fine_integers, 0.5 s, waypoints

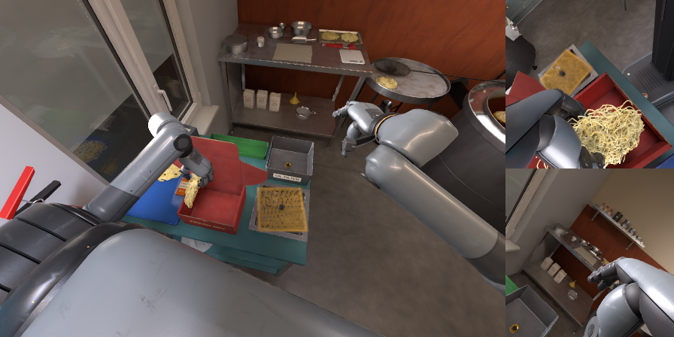R 559 -63 433, 31 12 -94, 88 34 33, 96, tips 17 -13 122, 29 106 123, 6 107 125, -18 107 121. L 361 344 240, -5 37 -93, -15 91 38, 29, tips 17 -25 123, 26 -71 125, 6 -71 125, -15 -71 121. Base. Head 22 55. Camera 118 27 797, 53 21 -82, 37 -93 0
55900,-6305,43292,16514,24112,4132,9600,1685,-1275,12192,2906,10601,12348,560,10704,12460,-1797,10683,12107,36076,34417,23987,2481,-30493,-5959,2931,1695,-2540,12304,2572,-7106,12464,560,-7137,12451,-1475,-7128,12108,0,0,0,3823,9589

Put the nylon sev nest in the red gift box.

55821,-6275,43333,16510,24110,4138,9600,1682,-1267,12195,2905,10593,12351,560,10697,12462,-1797,10676,12109,36221,34464,15963,2501,-30160,-7000,1477,1768,-3575,12089,2475,-6424,12331,560,-6766,12354,-1478,-6956,12029,5,0,4,3819,9587
